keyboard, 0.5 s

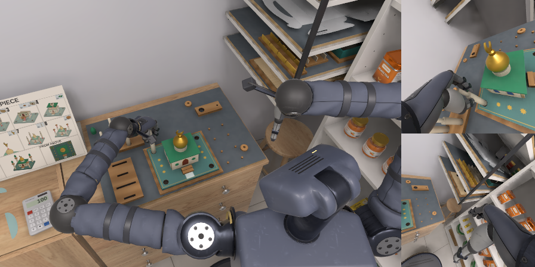R 233 633 536, 0 100 0, 47 0 88, 96, tips 15 -12 123, 21 106 124, 4 106 125, -13 107 122, -28 104 102. L -170 951 711, 3 100 7, -45 7 -89, 10, tips 14 -35 124, 24 -60 125, 6 -60 125, -10 -43 56, -22 -42 51. Base. Camera 1077, 2 79 61, 100 -2 0

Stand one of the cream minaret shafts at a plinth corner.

L> d1 f10 s1 x10
